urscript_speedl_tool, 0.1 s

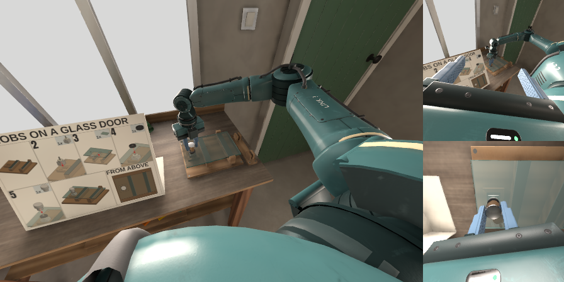R -86 428 421, 0 100 1, 85 0 52, 31. L -337 66 -18, 47 18 87, 87 9 -49, 110. Base. Head -28 44. Camera 509, 0 69 72, 100 0 0

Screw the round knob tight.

speedl(in_tool([0.000, 0.000, 0.000, 0.02, 0.02, 2.04]), a=5) # right
rq_move(209) # right
speedl(in_tool([0.000, 0.000, 0.000, 0.00, 0.00, 0.00]), a=5) # left
rq_move(0) # left
set_base([0.000, 0.000, 0.00])
set_head([0.00, 0.00])
